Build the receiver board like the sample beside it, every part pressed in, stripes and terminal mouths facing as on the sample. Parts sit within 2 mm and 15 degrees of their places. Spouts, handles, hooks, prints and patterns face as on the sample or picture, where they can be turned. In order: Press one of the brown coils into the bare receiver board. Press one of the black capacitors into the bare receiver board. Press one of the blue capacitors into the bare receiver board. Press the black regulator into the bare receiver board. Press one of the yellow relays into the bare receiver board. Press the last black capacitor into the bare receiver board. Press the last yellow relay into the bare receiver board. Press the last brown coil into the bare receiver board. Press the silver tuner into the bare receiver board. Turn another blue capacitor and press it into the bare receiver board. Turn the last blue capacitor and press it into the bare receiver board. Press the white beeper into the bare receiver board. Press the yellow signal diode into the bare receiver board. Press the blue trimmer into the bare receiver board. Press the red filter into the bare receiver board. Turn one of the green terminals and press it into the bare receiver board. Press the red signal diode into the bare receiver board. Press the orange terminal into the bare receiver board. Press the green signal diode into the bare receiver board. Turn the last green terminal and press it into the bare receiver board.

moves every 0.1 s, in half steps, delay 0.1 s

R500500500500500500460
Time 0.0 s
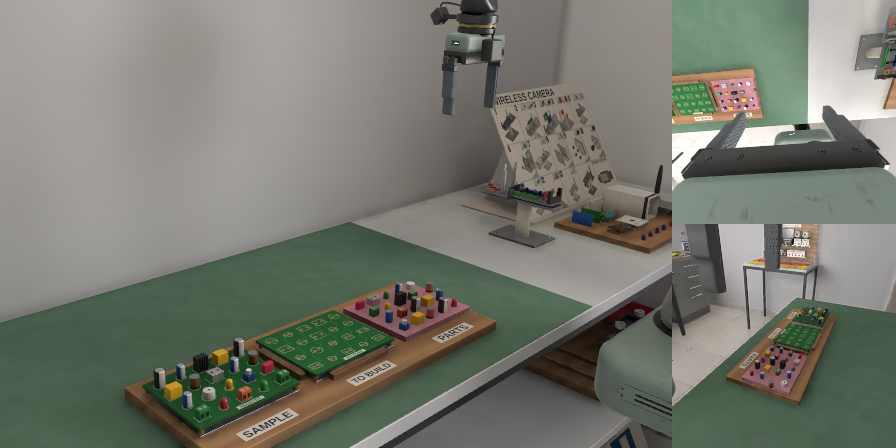C519 R559558572500600500572500569110e638501529

R496508495500492500460
R494522488500480500460
R487540478500466500460
R479558467500456500460
R477572461500452500483
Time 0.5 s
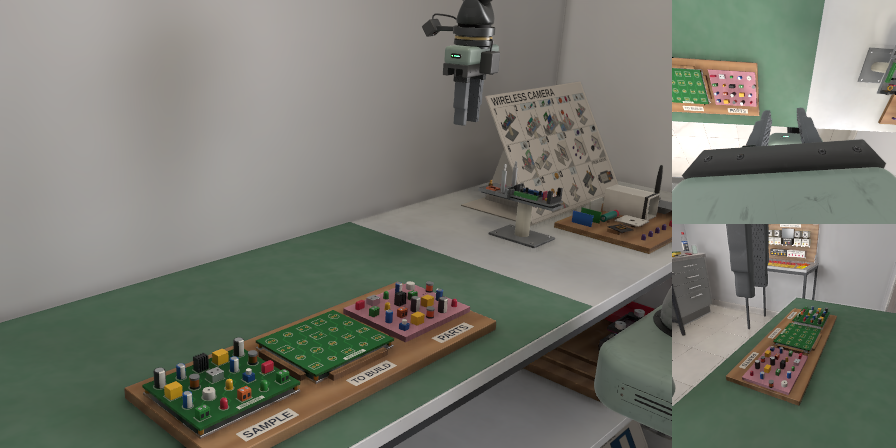C519 R556566568500600500554500584025e637501529

R475578459500450500500
R475578459500450500500
R475580459500450500500
R477580461500450500500
R477582461500450500500
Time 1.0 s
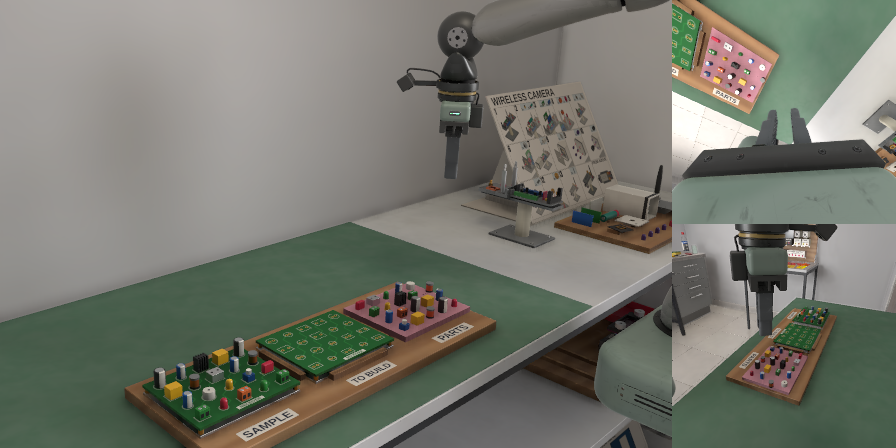C519 R549588557501600500509500600019e631502530

R477584463499450502500
R479584465499452502500
R481584469500452500500
R483586473500450500500
R487578480499450502500
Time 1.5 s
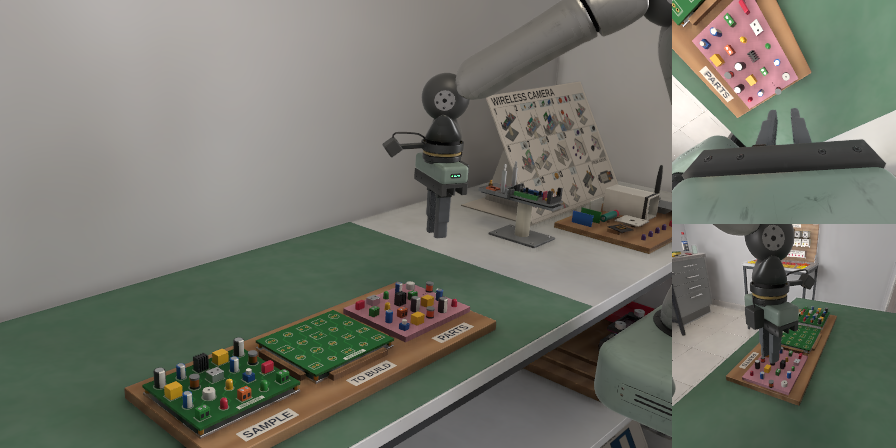C519 R543612547501600500462500592019e619506534

R492562487500450500500
R496544495502456501500
R498528499500464503500
R500512500499478502500
R500504500
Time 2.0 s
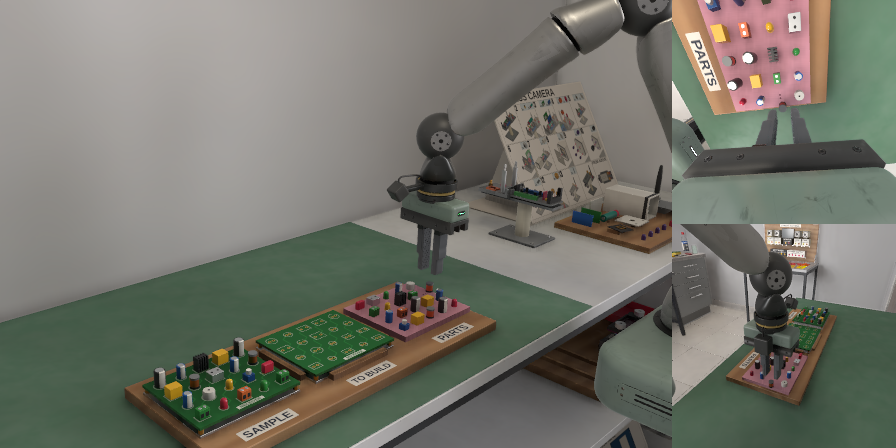C519 R542623546500600500431500572019e614509538

R500502500
hold
hold
R500500500
R501510498
R502520497
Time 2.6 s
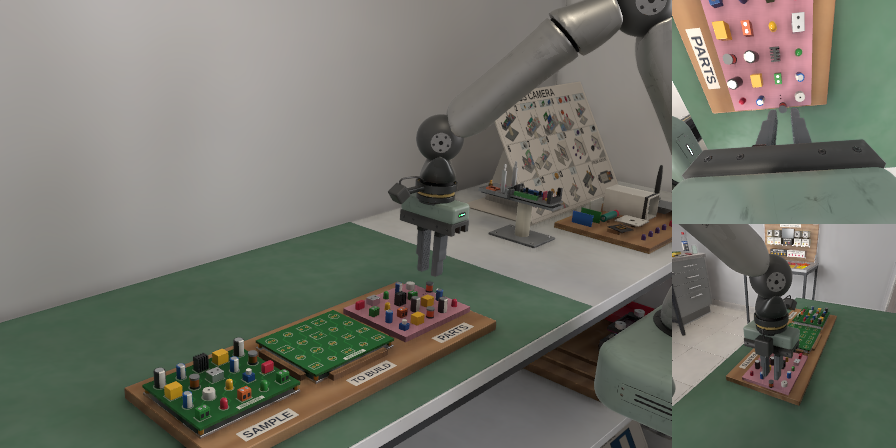C519 R542623546500600500431500572019e614509538

R501524498
R501524498
R500522500
R500518500
hold
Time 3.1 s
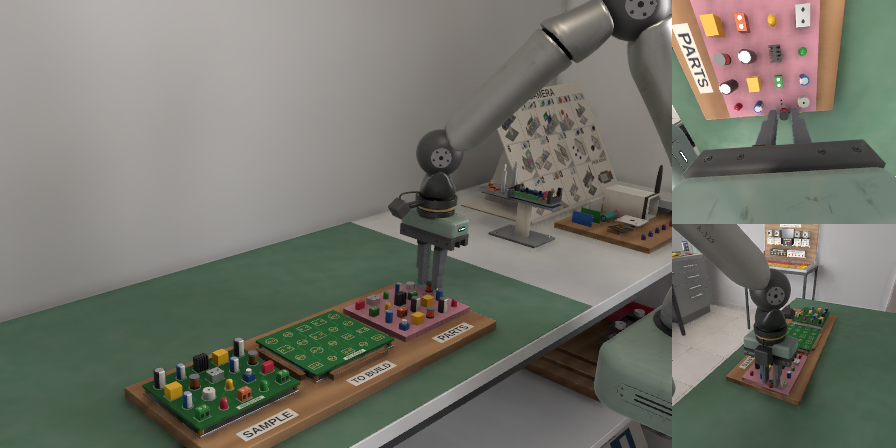C519 R543630545500600500431500572019e610511539

R500502500
R500500500500500500481
hold
hold
hold
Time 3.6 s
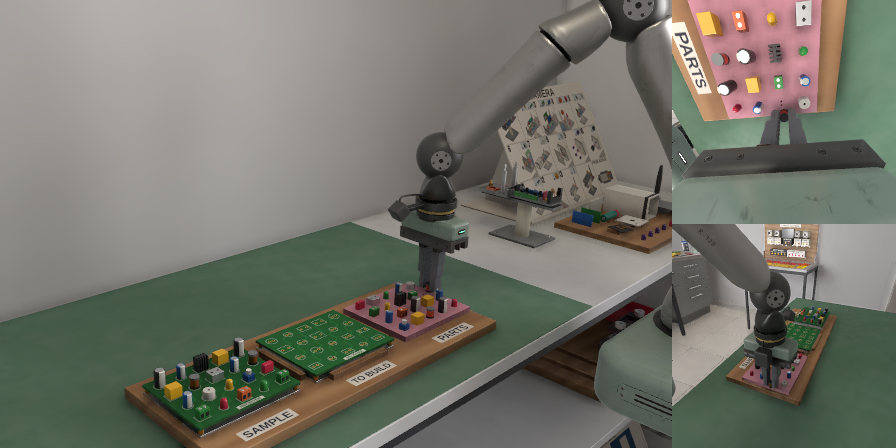C519 R543630545500600500431500572012e610511539

hold
hold
R500498500
R500496500
R500494500
R500492500
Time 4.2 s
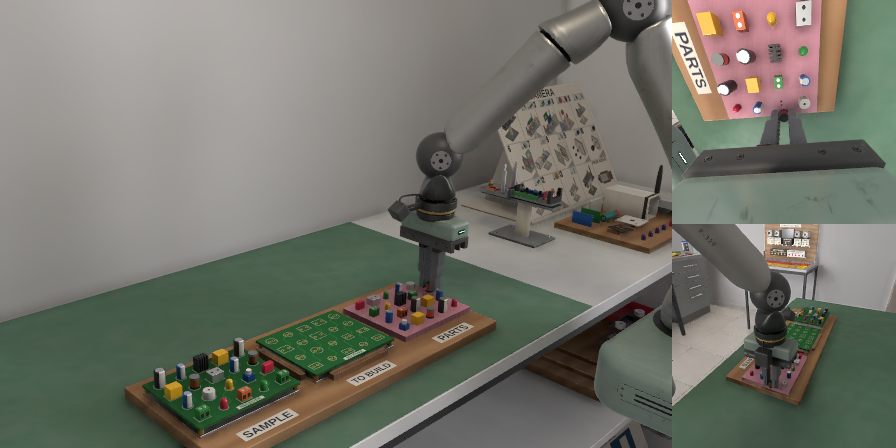C519 R543630545500600500431500572012e610511539

hold
hold
hold
hold
hold
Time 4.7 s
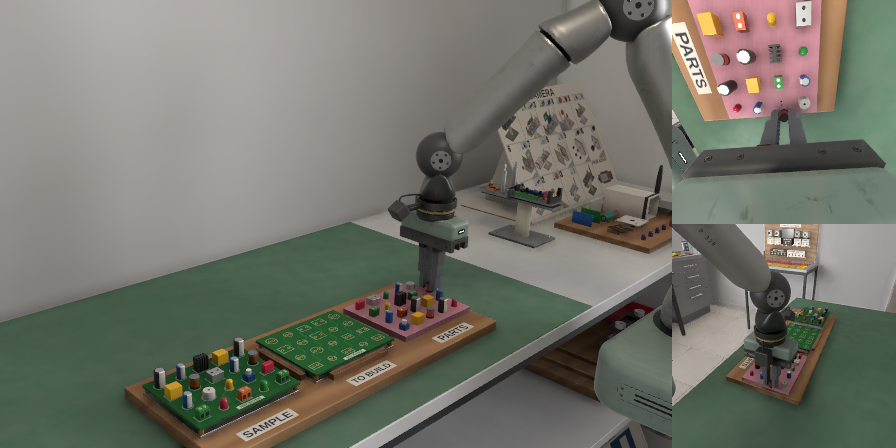C519 R543630545500600500431500572012e610511539

hold
hold
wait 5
R500496500
hold
hold
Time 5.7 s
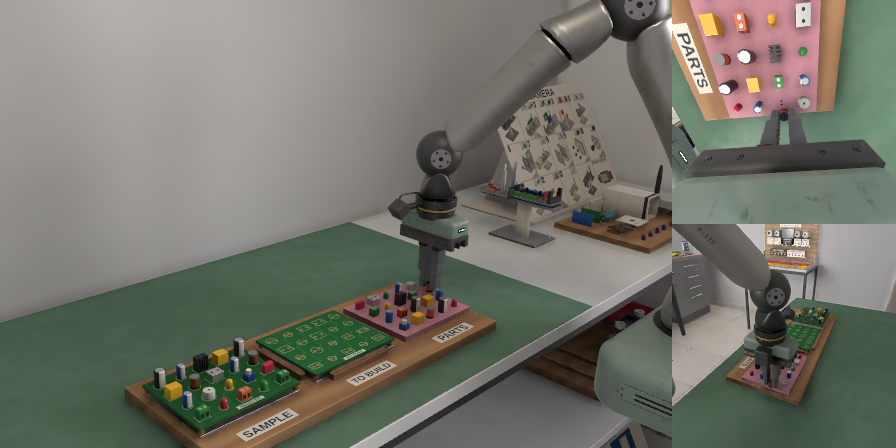C519 R543630545500600500431500572012e610511539

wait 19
R500496500
hold
hold
R500494500
hold
hold
hold
hold
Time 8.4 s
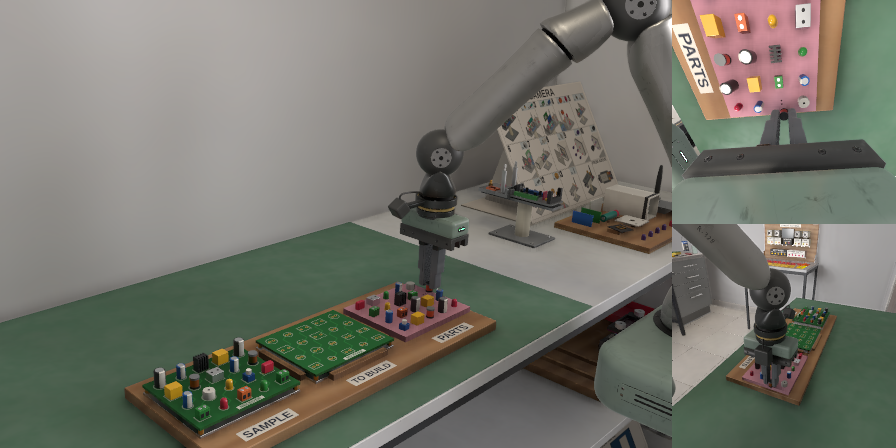C519 R542629545500600500431500572012e611511539

R500500500
hold
hold
hold
R500500500500500500510
R500500500500500500506
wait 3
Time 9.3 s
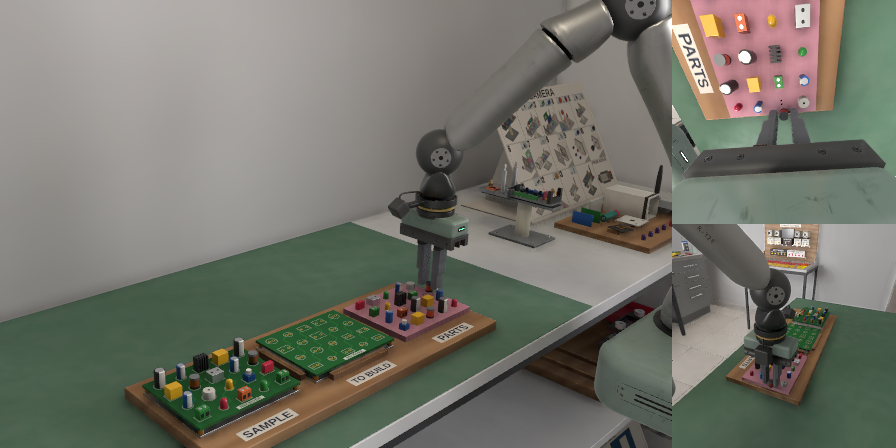C519 R542629545500600500431500572018e610511539

hold
R500502500
R500506500
R500510500
R500510500
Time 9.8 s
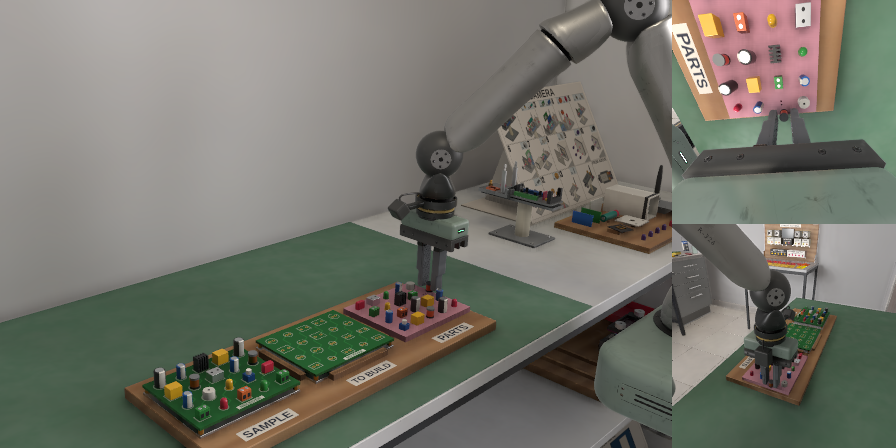C519 R542630545500600500431500572018e610512539

R502506501
hold
R500500500
R500500500500500500482
hold
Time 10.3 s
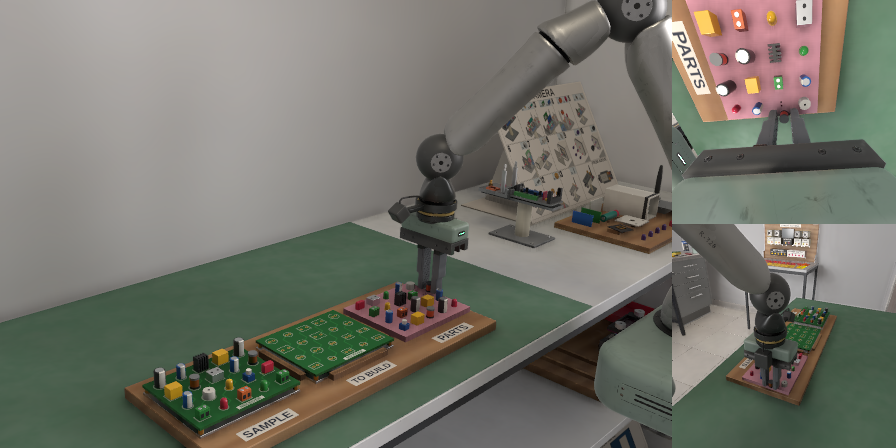C519 R543631545500600500431500572017e609512539

R500500500
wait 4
R500498500
hold
R500496500
R500494500
hold
hold
R500492500
hold
hold
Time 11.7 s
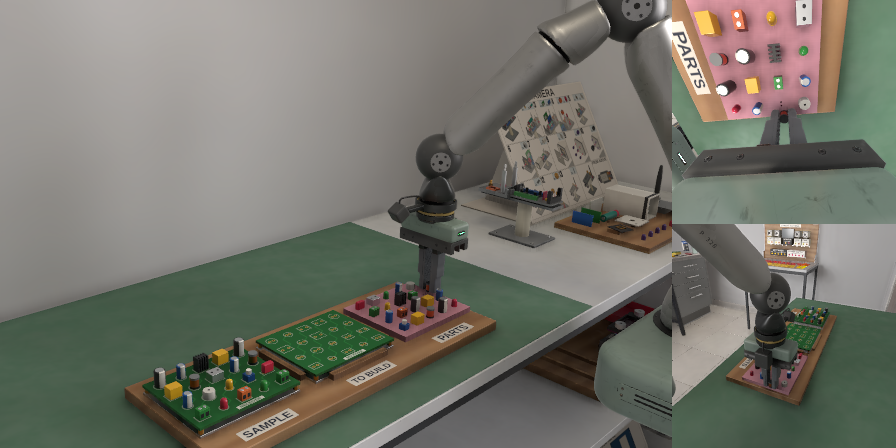C519 R543631545500600500431500572012e610512539

hold
hold
hold
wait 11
R500492500
hold
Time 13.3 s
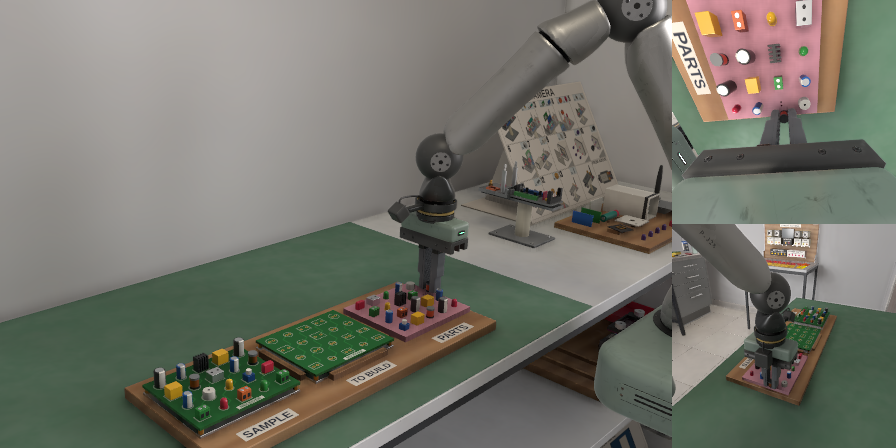C519 R543631545500600500431500572012e610512539

hold
hold
hold
hold
hold
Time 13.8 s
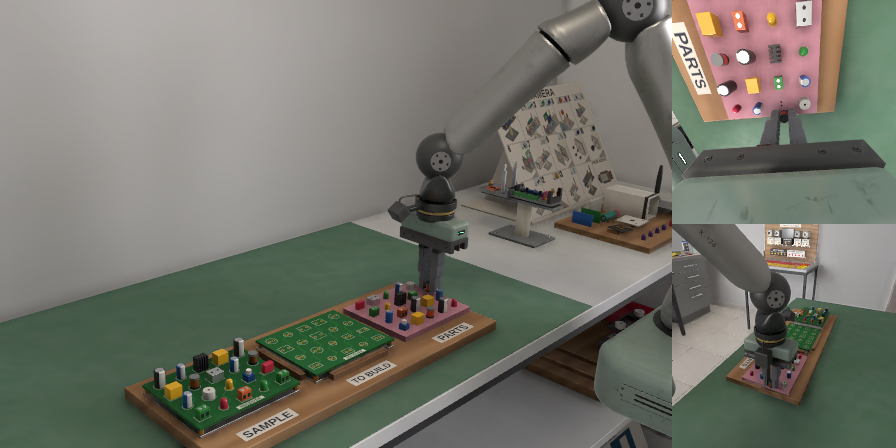C519 R542631545500600500431500572012e610512539

hold
hold
hold
hold
hold
R500494500
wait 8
R500494500
hold
hold
hold
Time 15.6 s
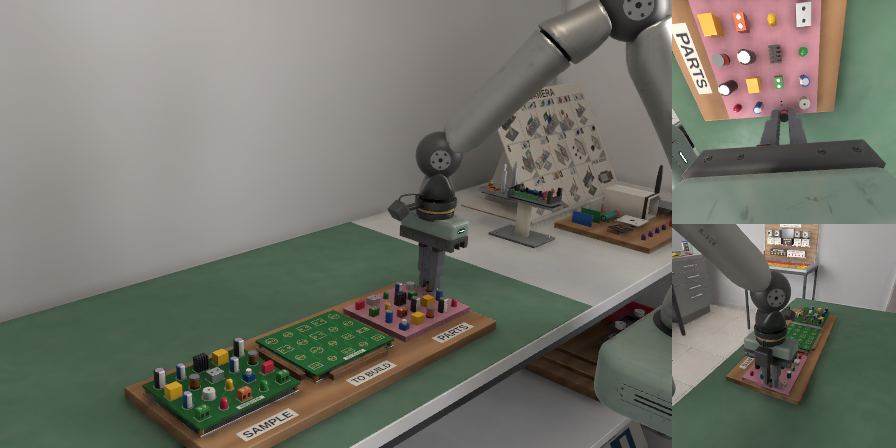C519 R542630545500600500431500572012e610511539

hold
R502498501500500500510
R502498501500500500506
R500500500
R500502500
R502504501
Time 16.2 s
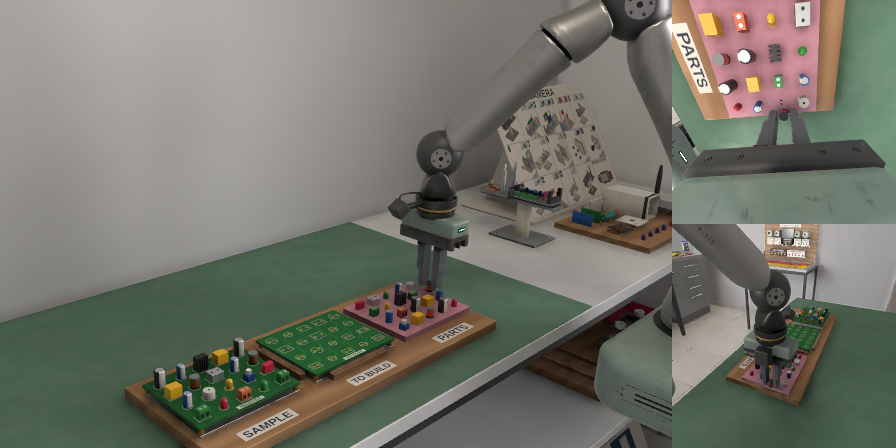C519 R542630545500600500431500572018e610511539

R505506504503500500500
R503508502
R502506501
hold
R502502501
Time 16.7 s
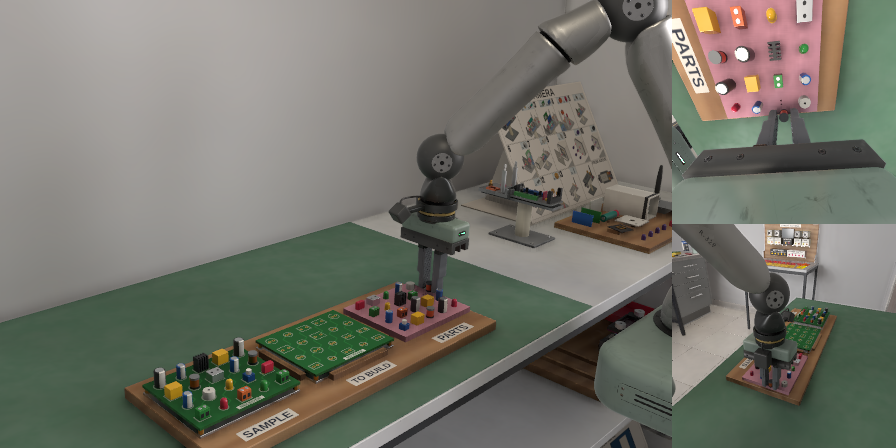C519 R543631546500600501431499572018e610512539

R500500500500500500482
R500500500
hold
hold
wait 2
R500498500503500502500
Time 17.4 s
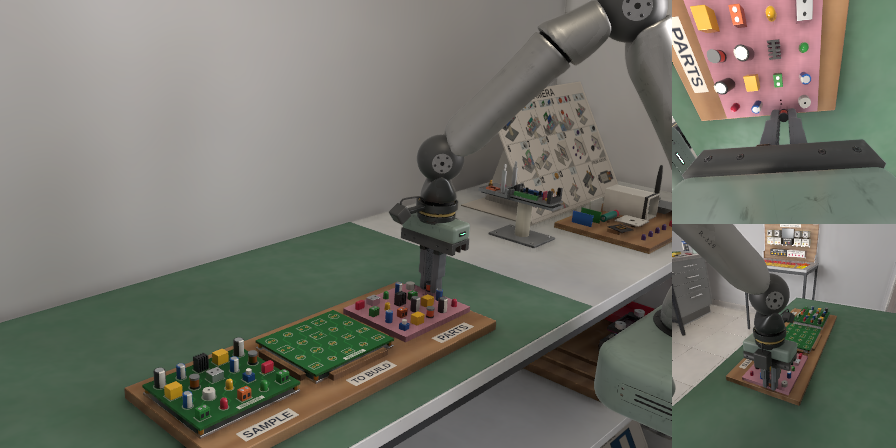C519 R543631546500600501431499572012e610512539

R500498500505500506500
R500498500507498508500
R500496500507498508500
R500496500507500508500
R501496498508500509500
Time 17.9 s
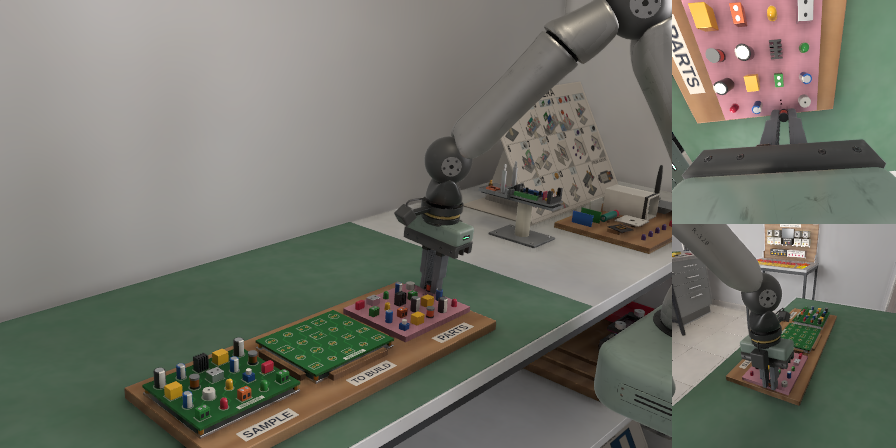C519 R543631546495600506431492572012e611510537

R501496498508500509500
R501496498508500509500
R501496498508500509500
R501496498508500509500
R501496498506500505500
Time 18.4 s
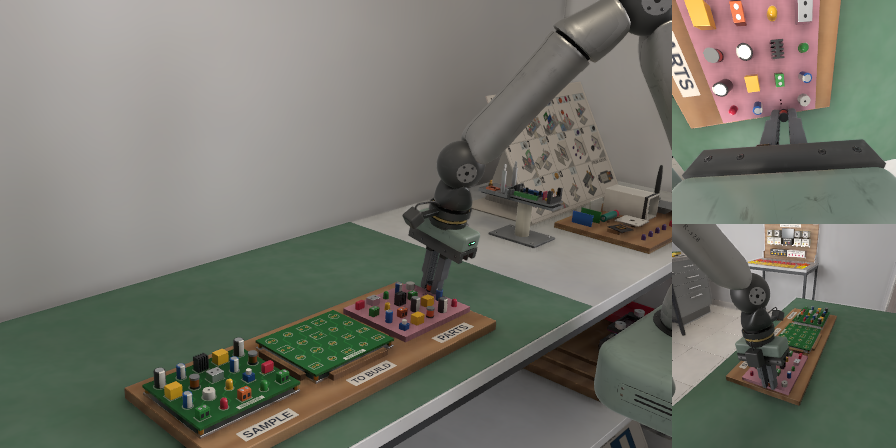C519 R543631546487598514432480571012e614508532

hold
hold
R501496498505500506500
R501496498510500510500
R503496500512500511500
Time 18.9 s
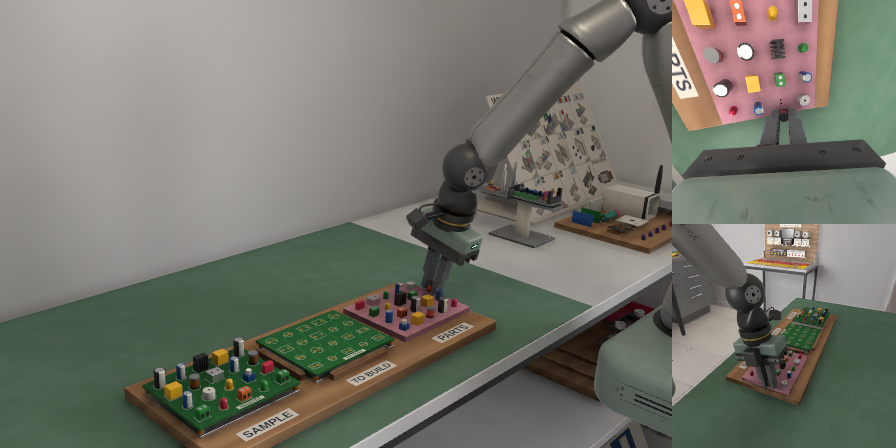C519 R543631546483597519433475570012e615508529

R503496500513500512500
R504496498515500513500
R502496497517500515500
R502496497515500516500
R504496495514500515500
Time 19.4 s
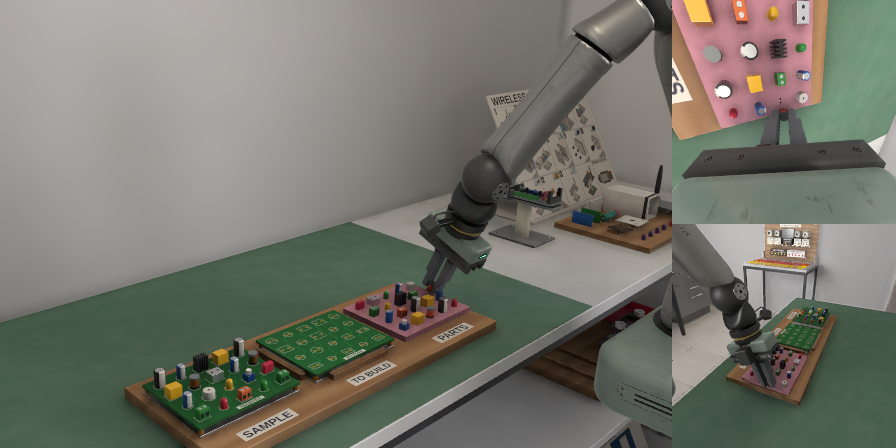C519 R544630546471591531437458565012e617506521

R505496496515500513500
R505496496515500513500
R502498497512500511500
R501498498510500510500
R501500498507500508500
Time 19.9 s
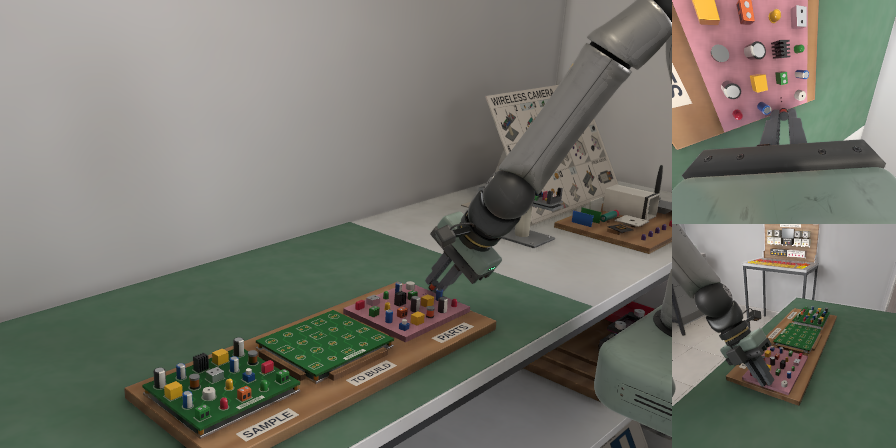C519 R544629545461582541443443559012e618506512

R498500499506500505500
R500500500503500502500
hold
hold
hold
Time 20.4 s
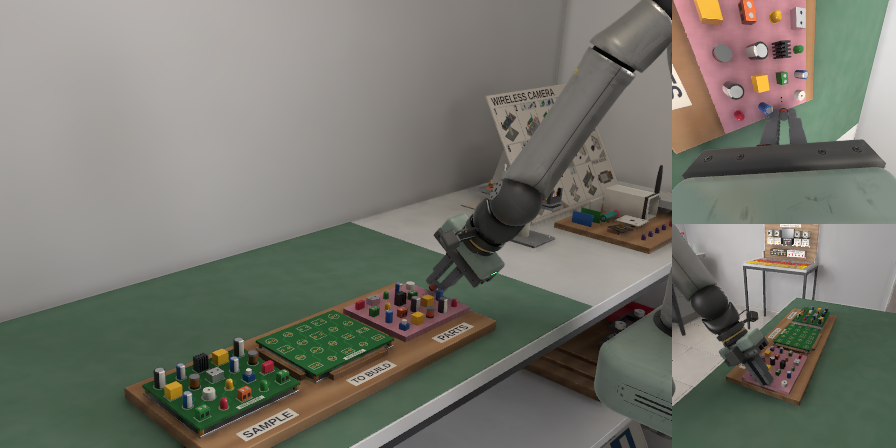C519 R544629545459580543444440558012e617506511

R500496500
R500494500
R500494500
R500496500
hold
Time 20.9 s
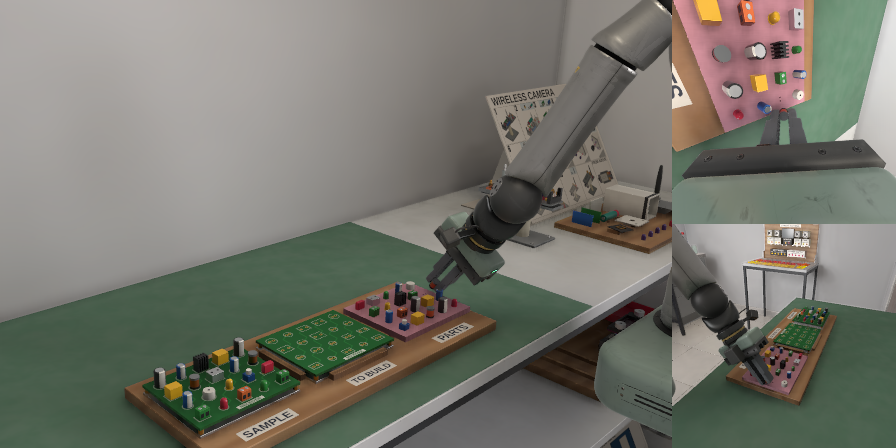C519 R544628545459580543444440558012e619506512

hold
R499496502496500495500
R498490503492500491500
R495486504485500487500
R494484501481500481500
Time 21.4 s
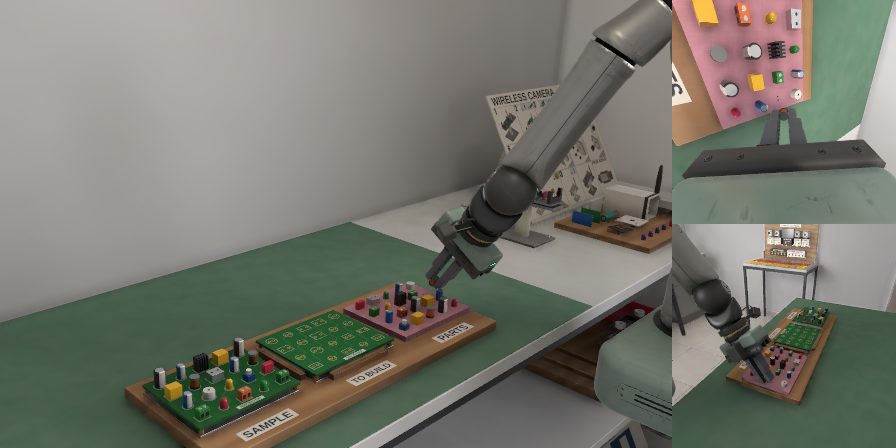C519 R544626545464585538441448561012e620505515

R490482497478500476500
R481480489473500473500
R475482479469500472500
R463486463467498471500
R449492445467498471500
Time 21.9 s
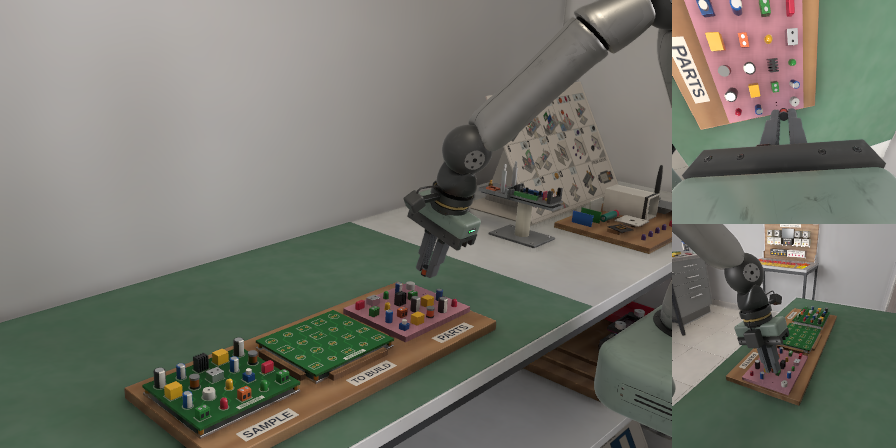C519 R538621541487598514432481571012e616507527

R436498435475500477500
R433500433483500485500
R431502429493500492500
R426504428
R425504427
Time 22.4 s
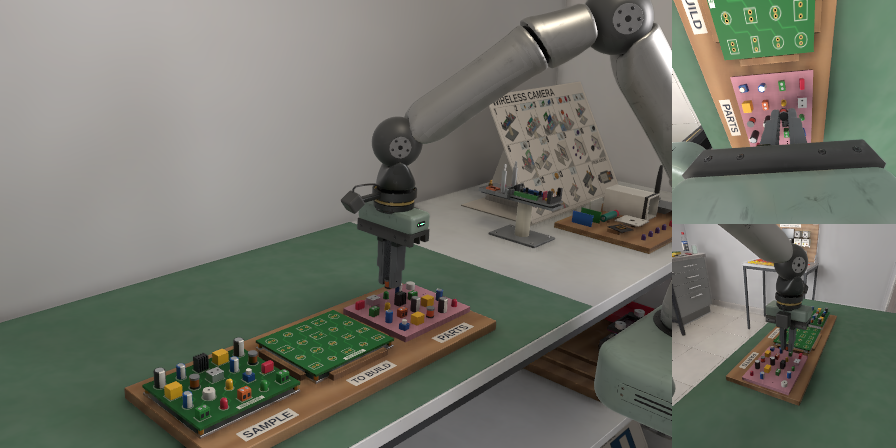C519 R519621522501600501431500572012e597518527

R428504429499500502500
R446512448
R471522471
R490522490
R497518498
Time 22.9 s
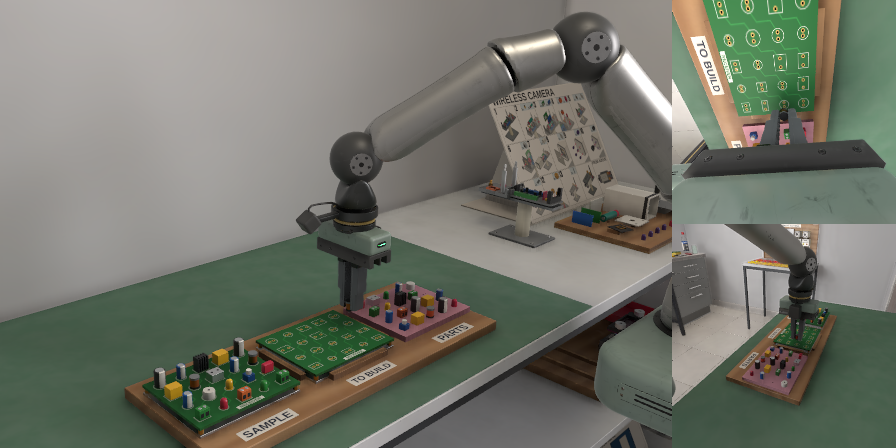C519 R507625510500600500431500572012e587526522

R500510500
R502506501
hold
hold
hold
R500500500500520500500
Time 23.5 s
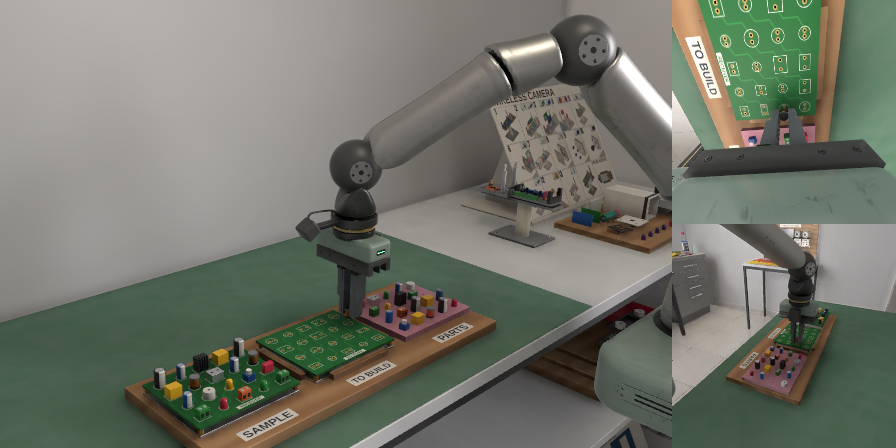C519 R507627510500600500431500572012e586526522

R500502500500540500500
R500504500500546500500
R502506501500542500500
R503506500500526500500
R500504500
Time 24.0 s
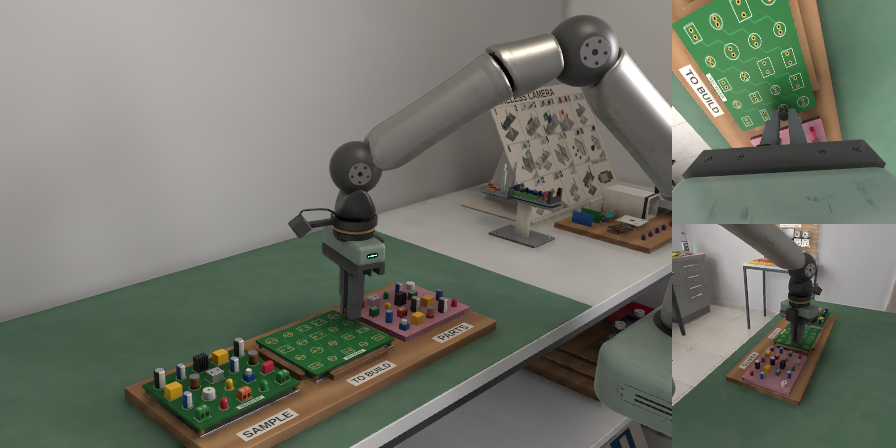C519 R507628510500600500459500591012e586526520

R500506500
R500508500500500500500
hold
hold
R500502500
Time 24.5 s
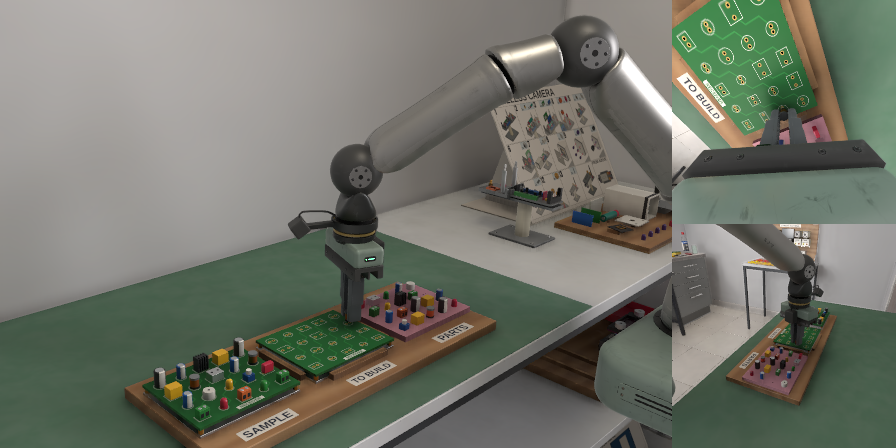C519 R507628510500600500460500592012e586526519

R500498500
hold
R498498499
R498502499
R500508500
R500506500
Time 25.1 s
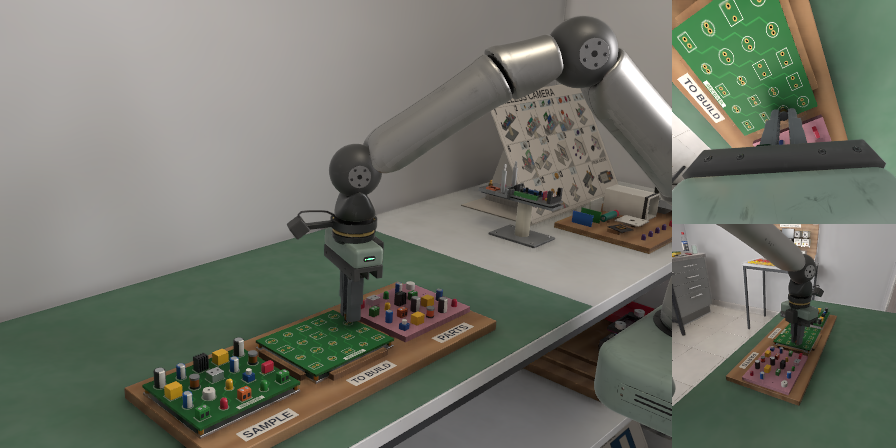C519 R507628510500600500460500592012e586527519

hold
hold
R500506500500488500500
R500506500500476500500
R500506500500474500500
R500506500500474500500
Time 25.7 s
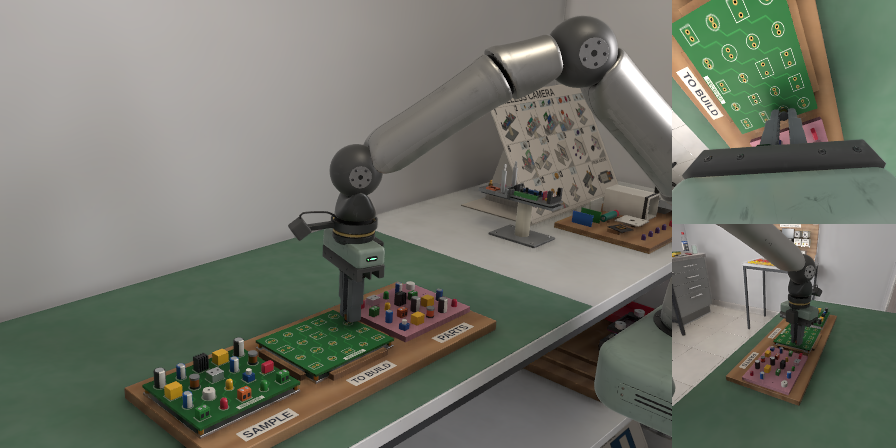C519 R507628510500600500450499587012e586527521

hold
R500506500498494499500
hold
hold
R500506500500490500500
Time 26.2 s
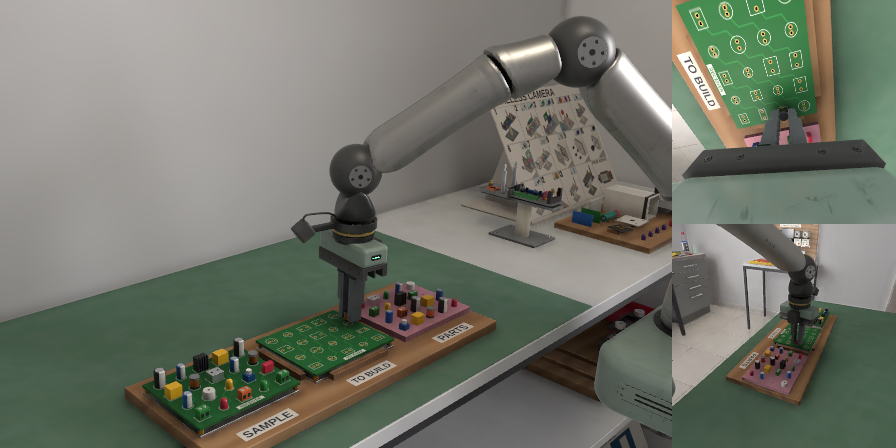C519 R507628511500600500442500581012e586527522

R500506500500478500500
R500506500501474498500
R500506500501476498500
R502506501500484500500
hold
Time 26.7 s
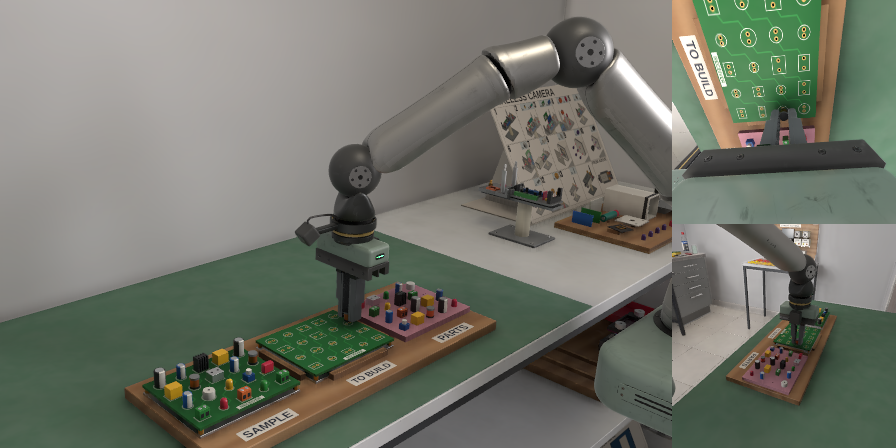C519 R507628511500600500428499569012e586527523

hold
hold
R500500500
R501498498
R503496500500506500500e502498491
R503496500500510500500e503496490
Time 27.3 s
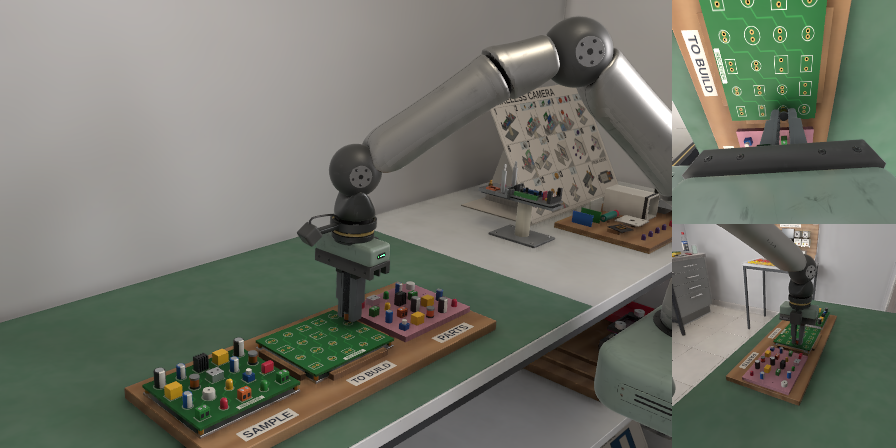C519 R507628511500600500427500569012e586527523

hold
R500500500500502500500
hold
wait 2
R499502502
R497506500
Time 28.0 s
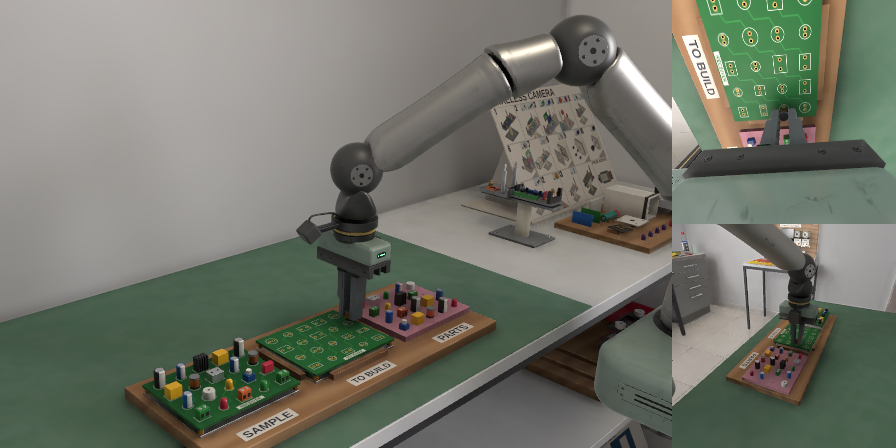C519 R507628511500600500430500572012e586526522

R498508499
hold
R500504500
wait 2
R500502500
R500498500500502500500
R501498498500514500500
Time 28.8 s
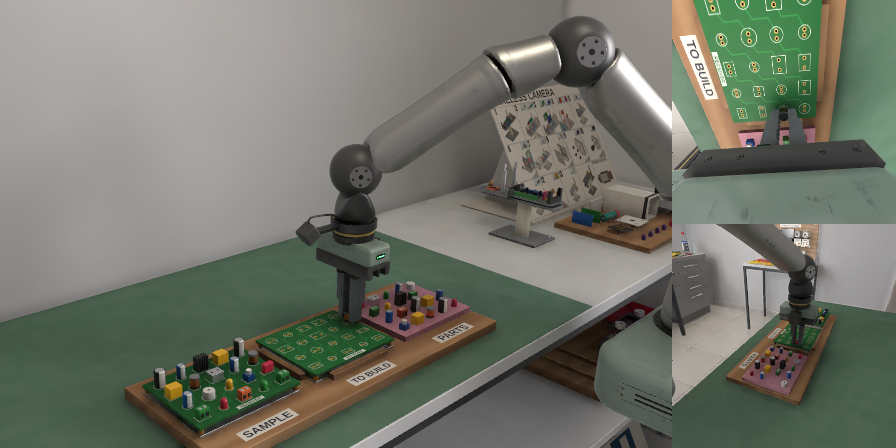C519 R507628511500600500431500572012e586527522

R500498497500524500500
R498500499500518500500
R500502500
R500504500
R500504500
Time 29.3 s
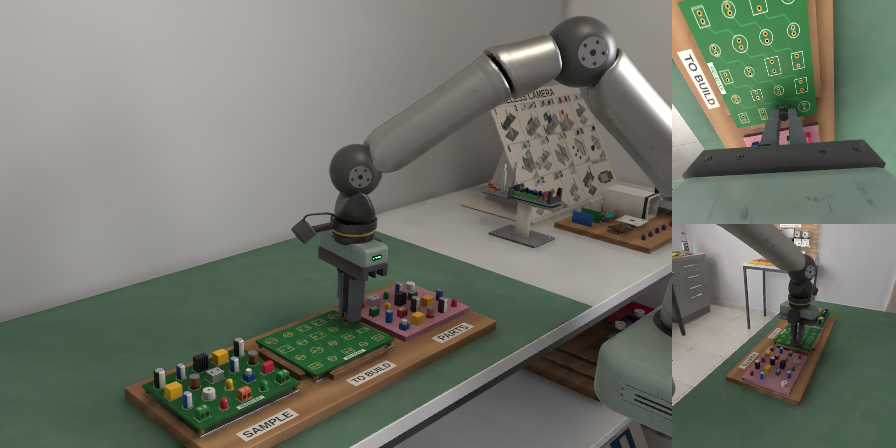C519 R507629510500600500440500580012e586527521

R500504500
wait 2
R500504500
R500508500
R500512500
R500510500
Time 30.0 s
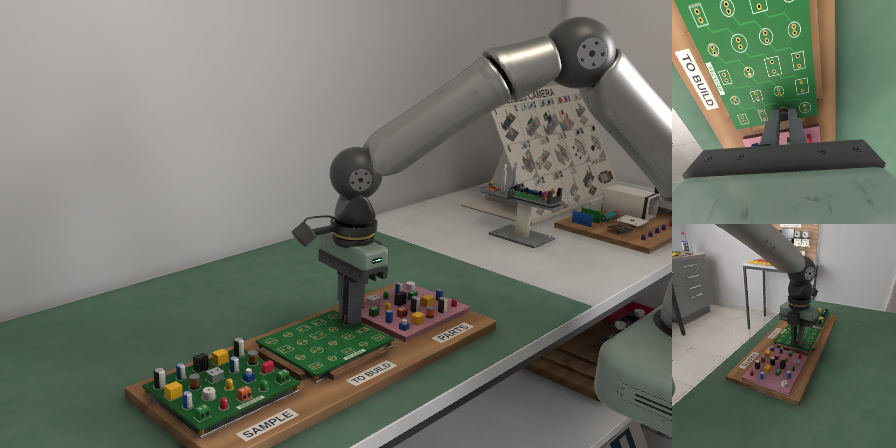C519 R507630510500600500440500580012e586527521

hold
hold
R500504500501500498510
R500502500501500498508
R500500500
hold
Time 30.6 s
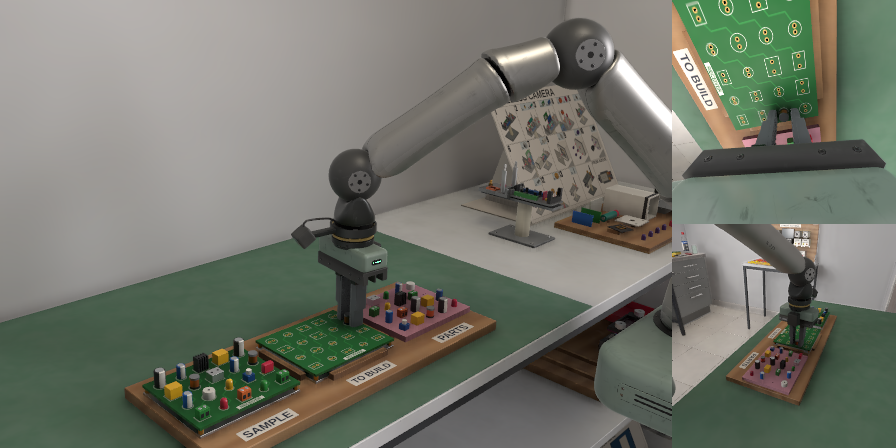C519 R507630510500600501440500580020e585527521

hold
hold
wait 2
R500484500
R500468500
R506450505499498502500
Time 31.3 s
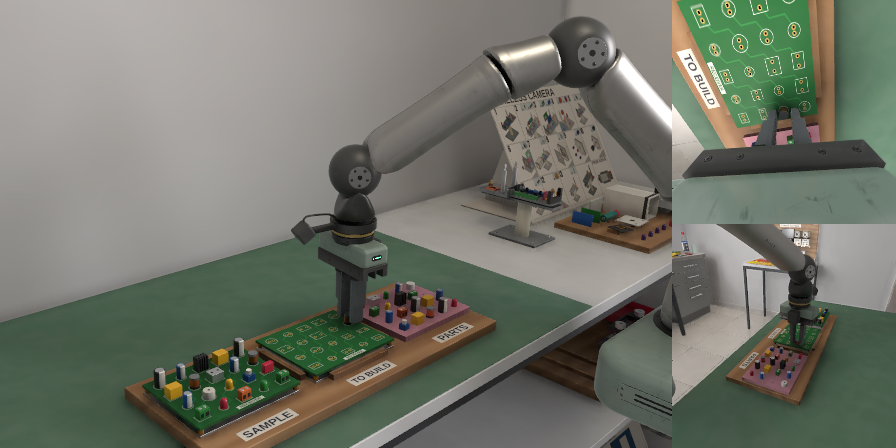C519 R507626510500600501440499580020e587526521

R516446509498496499500
R537462520498494499500
R552488531500492500500
R563498536500492500500
R564502535500494500500
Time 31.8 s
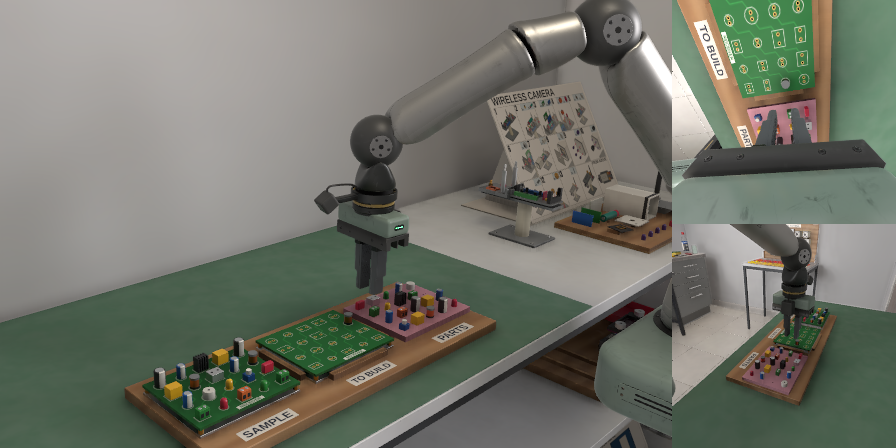C519 R518618517500600500435500576020e597517524

R562504534500494500500
R559508534498492499500
R552518531498494499500
R542528524500496500500
R525524513
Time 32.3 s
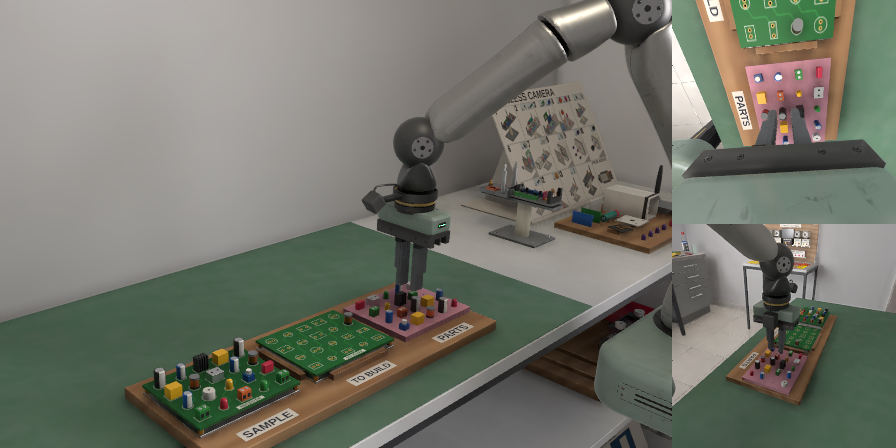C519 R533622525499600499431500572020e607511528

R508516506
hold
hold
R500500500
hold
R500504500
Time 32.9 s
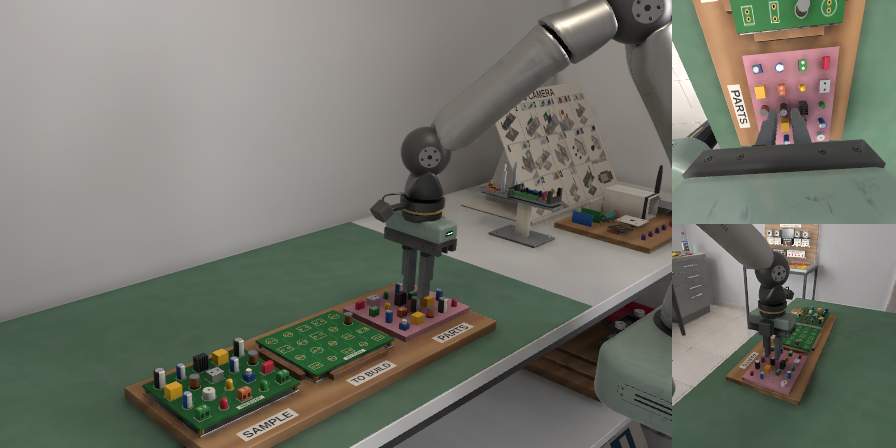C519 R534625526500600499431500572020e607511528

R501518498
R501532498
R500530500
R500520500
R500510500
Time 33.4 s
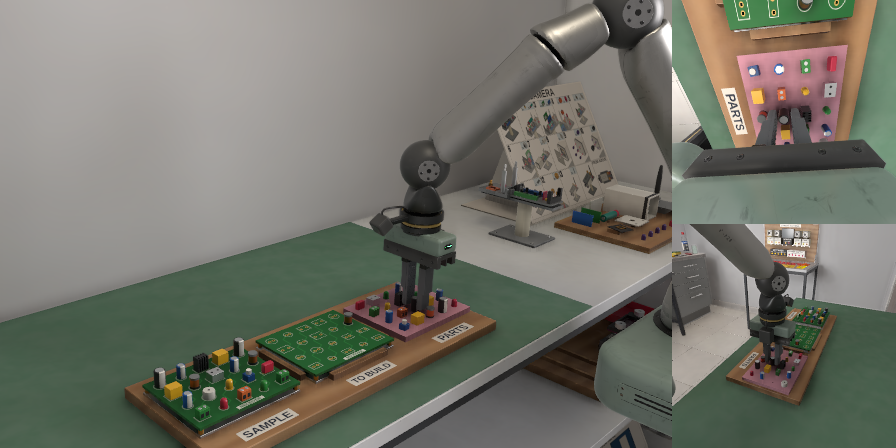C519 R534631525500600499431500572020e603513528

hold
R500500500
R500500500500500500480
hold
hold
hold
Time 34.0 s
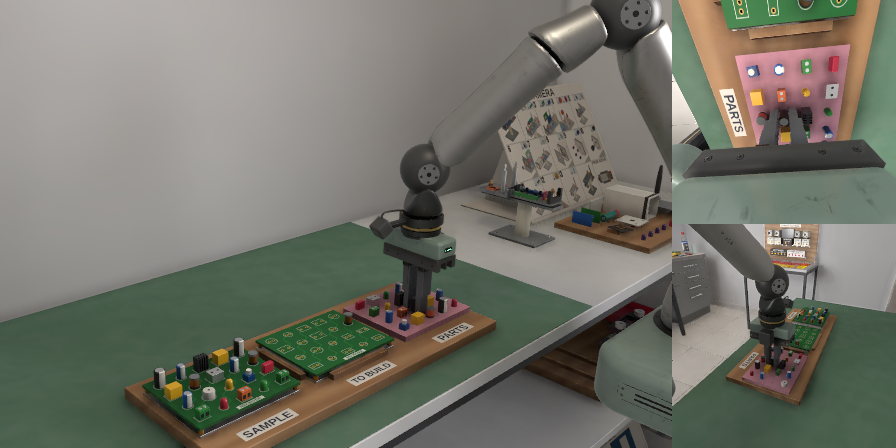C519 R534631525500600499431500572013e603514528

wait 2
R500490500
R497478498
R484468491
R469464482
R444470468
